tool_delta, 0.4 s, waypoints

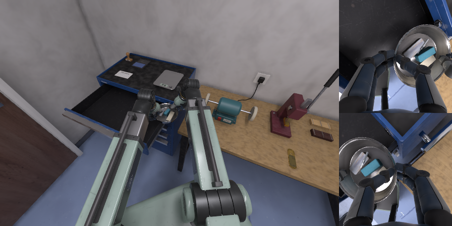R 43 609 565, -23 94 27, 91 10 41, 0, tips 0 -9 144, 12 5 146, -12 5 146. L -86 609 507, 5 94 34, 89 -19 41, 0, tips 0 8 145, 12 -8 146, -12 -6 146. Camera 1583, 0 75 66, 100 0 0

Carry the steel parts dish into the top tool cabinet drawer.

R587363550500500501500t500513494i500491496m500490496 L602364506501500500500t500487493i500512494m500508496
